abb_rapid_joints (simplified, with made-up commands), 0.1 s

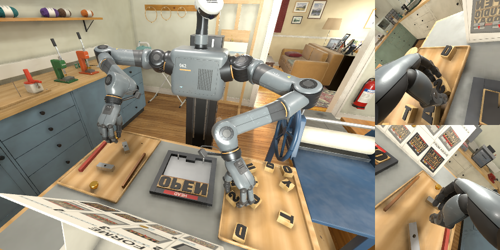R joints 37 93 -47 139 50 -59 66, 505 -232 112, -1 -1 -100, 100 9 -1, 18, tips 17 29 124, 25 64 124, 6 64 124, -13 40 67. L joints 61 69 -79 117 44 -89 119, 570 263 33, -1 0 -100, -63 -78 0, 40, tips 17 -18 124, 26 -74 124, 6 -75 124, -13 -40 67. Torso joints 649. Base. Camera 945 201 538, -80 -23 -55, -29 96 2
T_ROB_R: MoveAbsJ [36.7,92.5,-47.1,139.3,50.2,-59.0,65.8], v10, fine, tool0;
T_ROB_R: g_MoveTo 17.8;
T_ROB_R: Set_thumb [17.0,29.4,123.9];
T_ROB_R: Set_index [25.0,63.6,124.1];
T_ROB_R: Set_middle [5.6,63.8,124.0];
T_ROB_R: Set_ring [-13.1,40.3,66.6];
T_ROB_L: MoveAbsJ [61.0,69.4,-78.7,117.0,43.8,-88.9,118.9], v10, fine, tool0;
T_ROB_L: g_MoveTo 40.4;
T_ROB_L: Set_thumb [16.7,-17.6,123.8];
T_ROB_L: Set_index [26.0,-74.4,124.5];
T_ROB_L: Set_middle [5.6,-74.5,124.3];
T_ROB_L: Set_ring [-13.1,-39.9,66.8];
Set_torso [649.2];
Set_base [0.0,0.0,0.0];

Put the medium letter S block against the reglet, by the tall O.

T_ROB_R: g_MoveTo 17.6;
T_ROB_R: Set_thumb [17.0,29.8,124.3];
T_ROB_R: Set_index [24.9,63.8,124.1];
T_ROB_R: Set_middle [5.6,64.0,124.1];
T_ROB_R: Set_ring [-13.1,39.6,66.6];
T_ROB_L: g_MoveTo 22.8;
T_ROB_L: Set_thumb [17.8,-31.3,121.7];
T_ROB_L: Set_index [26.0,-68.5,123.5];
T_ROB_L: Set_middle [5.6,-69.3,123.3];
T_ROB_L: Set_ring [-13.1,-40.4,64.4];
